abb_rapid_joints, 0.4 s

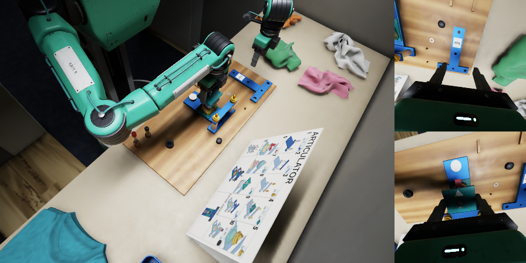R joints 81 18 -78 101 82 -100 81, 532 0 925, 0 -1 -100, 0 100 -1, 73. L joints 107 48 -109 105 99 -82 55, 578 253 952, 0 0 -100, -1 100 0, 65. Torso joints 570. Base. Camera 805 -487 1612, -26 42 -87, 77 63 7
T_ROB_R: MoveAbsJ [80.5,18.3,-78.4,101.0,82.2,-100.3,81.0], vmax, fine, tool0;
T_ROB_R: g_MoveTo 72.8;
T_ROB_L: MoveAbsJ [107.5,48.2,-108.7,104.5,99.4,-81.8,54.5], vmax, fine, tool0;
T_ROB_L: g_MoveTo 65.1;
Set_torso [569.7];
Set_base [0.0,0.0,0.0];

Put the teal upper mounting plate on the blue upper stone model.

T_ROB_R: MoveAbsJ [80.7,18.5,-78.5,101.0,82.4,-100.3,80.9], vmax, fine, tool0;
T_ROB_R: g_MoveTo 63.4;
